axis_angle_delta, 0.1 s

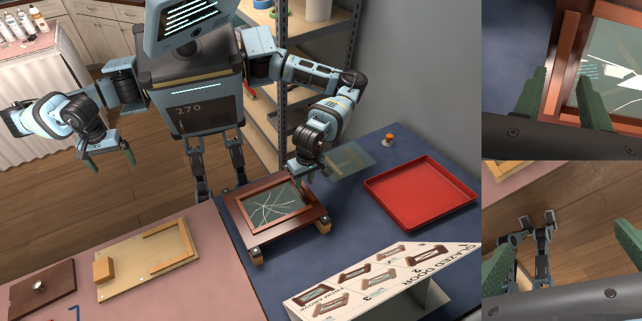R 358 -297 278, 1 0 -100, 0 -100 0, 110. L 458 297 112, 0 0 -100, 23 -97 0, 34. Base. Camera 1036 61 904, -68 4 -73, 18 98 -11

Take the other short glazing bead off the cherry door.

right position: 0.0 0.0 0.0
left position: 0.8 -3.2 2.0; rotation: 0.69 0.70 -0.18 0.1
